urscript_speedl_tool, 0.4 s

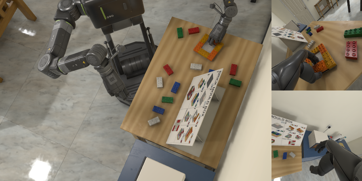R -269 1354 496, 0 100 0, 51 0 -86, 54, tips 15 12 124, 23 81 125, 6 81 125, -10 40 66, -22 39 59. L 198 1768 929, -5 100 -3, 61 6 79, 25, tips 14 -24 124, 24 -64 125, 7 -64 124, -10 -43 56, -22 -42 51. Base. Camera 1801, -14 93 34, 99 15 0

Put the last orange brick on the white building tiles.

speedl(in_tool([0.000, 0.000, 0.000, 0.00, 0.00, 0.00]), a=5) # right
rq_move(111) # right
set_thumb([0.000, 0.000, 0.000]) # right
set_index([0.000, 0.000, 0.000]) # right
set_middle([0.000, 0.000, 0.000]) # right
set_ring([0.000, 0.000, 0.000]) # right
set_little([0.000, 0.000, 0.000]) # right
speedl(in_tool([0.000, 0.001, 0.018, -0.06, -0.02, -0.03]), a=5) # left
rq_move(227) # left
set_thumb([0.000, 0.000, 0.000]) # left
set_index([0.000, 0.000, 0.000]) # left
set_middle([0.000, 0.000, 0.000]) # left
set_ring([0.000, 0.000, 0.000]) # left
set_little([0.000, 0.000, 0.000]) # left
set_base([0.000, 0.000, 0.000])
